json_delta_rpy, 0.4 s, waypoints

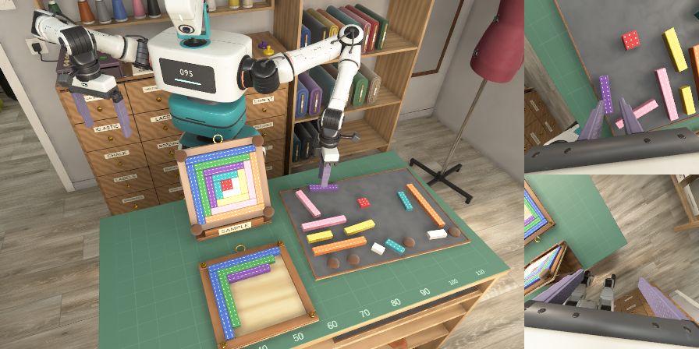R 424 -117 344, 0 0 -100, 0 -100 0, 128. L 122 493 71, 0 0 -100, 92 40 0, 35. Base. Camera 1059 621 939, -69 -27 -68, -36 93 0

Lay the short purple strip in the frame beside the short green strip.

{"right": {"position": {"x": 0.4, "y": 0.2, "z": -0.3}}, "left": {"position": {"x": -16.5, "y": 5.0, "z": -21.0}, "rotation": {"roll": -0.1, "pitch": 0.1, "yaw": -0.7}}}
